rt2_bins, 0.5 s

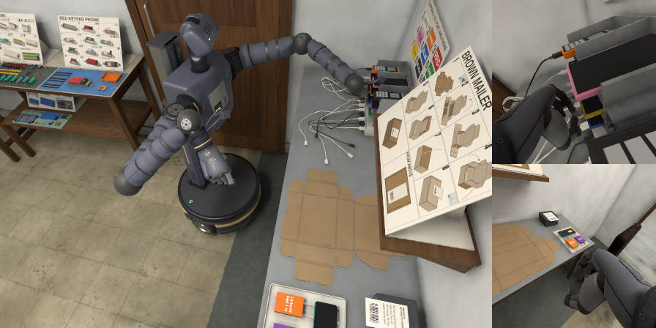R 417 -399 1041, 24 24 -94, 71 -70 0, 13, tips 17 28 106, 17 67 108, 6 43 74, -10 40 66, -22 39 60. L 677 383 863, 29 18 -94, 33 -94 -8, 2, tips 17 -35 106, 18 -58 109, 7 -46 63, -10 -43 55, -22 -42 51. Base. Camera 768 -862 1804, -34 54 -77, 88 46 -6

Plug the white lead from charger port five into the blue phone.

0 128 128 128 128 128 128 221 128 128 128 128 128 128 128 128 128 128 128 128 128 128 128 131 128 127 128 128 128 255 128 128 128 128 128 128 128 128 128 128 128 128 128 128 128 128 128 128
